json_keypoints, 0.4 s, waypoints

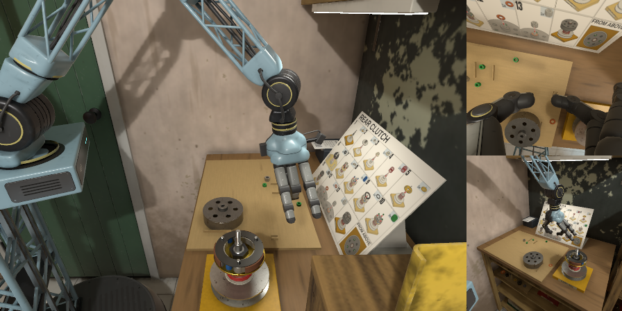R 688 -296 133, 10 -5 -99, -27 -96 2, 27, tips 0 -29 158, 30 124 157, 0 22 160, -30 125 157. Camera 329 -831 570, 31 83 -46, 93 -37 -4
{"arm": {"points": [676.3, -289.9, 252.4, 694.6, -273.4, 132.6, 681.6, -319.0, 133.7], "thumb": [0.0, -28.7, 157.8], "index": [30.3, 124.4, 157.1], "middle": [0.0, 22.0, 160.0], "ring": [-30.3, 124.8, 156.9]}}

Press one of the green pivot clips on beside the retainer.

{"arm": {"points": [743.7, -249.4, 209.3, 755.1, -237.3, 89.1, 742.7, -271.0, 89.9], "thumb": [0.0, -22.6, 156.1], "index": [30.3, 122.0, 159.0], "middle": [0.0, 13.1, 156.9], "ring": [-30.3, 121.8, 159.4]}}
